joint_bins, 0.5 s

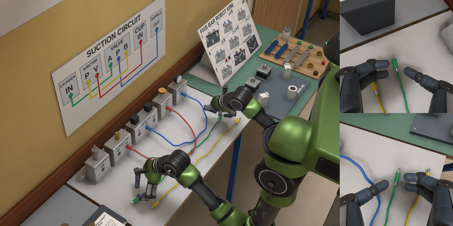R joints -6 -4 126 -8 -75 149, 515 -256 46, 22 -44 -87, -90 -43 -1, 28, tips 0 -23 129, 12 22 130, -12 22 131. L joints -1 -1 122 -2 -71 138, 549 278 43, 28 45 -85, 86 -51 1, 27, tips 0 23 129, 12 -22 131, -12 -21 130. Torso joints 522. Base. Camera -97 996 1384, 41 -59 -70, -82 -57 0

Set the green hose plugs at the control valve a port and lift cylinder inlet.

154 140 112 170 113 152 57 128 128 128 128 128 128 128 128 128 144 140 111 152 114 150 56 128 128 128 128 128 128 128 128 128 128 128 128 128
